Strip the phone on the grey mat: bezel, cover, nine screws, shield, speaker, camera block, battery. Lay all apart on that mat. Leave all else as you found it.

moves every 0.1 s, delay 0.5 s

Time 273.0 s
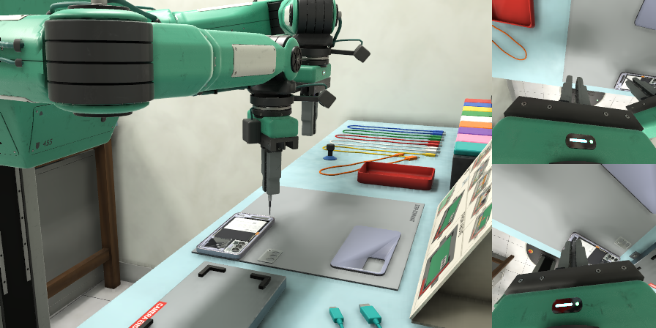C515 R510570466500600500533500405008e464509386 L531552506499600500461500408008e523498598

R498497500500557500500
R498496499500557500500
R498498499501558500500
R498498499501558500500
R499498500500558500500
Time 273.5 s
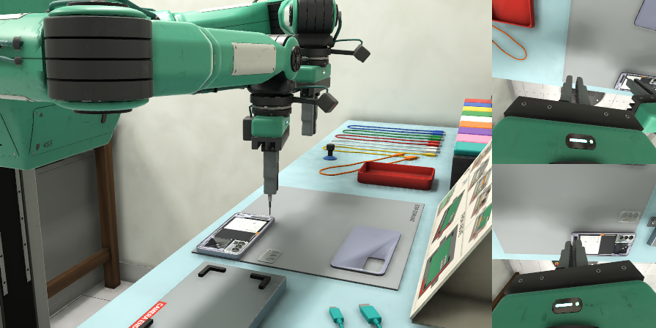C515 R510569466500600500471500404008e464508386 L531553506499600500461500408008e523499598

R499498500500558500500
R498499500500558500500e500496501
R498500499500558500500 Le501499499
R498499500500558500500
R499498501500554499500
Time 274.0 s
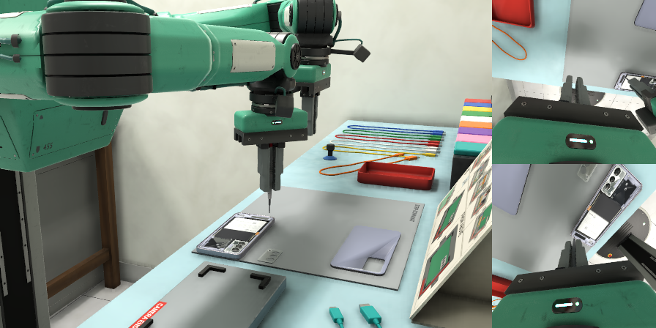C515 R510568466500600500403500476008e464507386 L531552506499600500461500408008e523499598

R498501500500534500500
R499499499500513500500
hold
hold
R499499500500500500500
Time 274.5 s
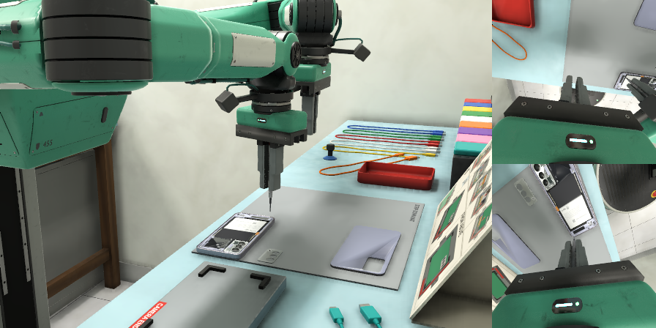C515 R510568466500600500430500571008e464504386 L531552506499600500461500408008e523498598

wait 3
R494498502500524500500
R490496504500548500500
R484495507500558500500
R480496508500558500500
R478499509500559500500
